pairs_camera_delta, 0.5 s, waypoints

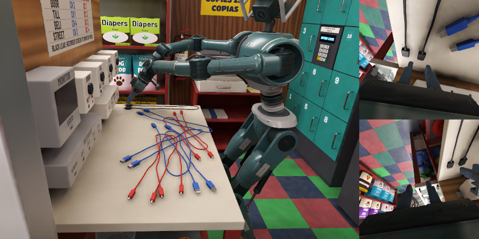R -214 -213 1408, -60 75 27, 6 38 -92, 35. L -253 -99 1270, -60 75 29, 7 40 -91, 32. Base. Camera 456, 4 -92 -38

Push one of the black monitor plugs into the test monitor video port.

R: position x=+0 y=+0 z=+0 rotation rx=-0.1 ry=+0.0 rz=-0.1 | L: position x=+0 y=+25 z=+8 rotation rx=+0.1 ry=-1.4 rz=-0.6 | base forward=+0 left=+0 turn_left=+0.0
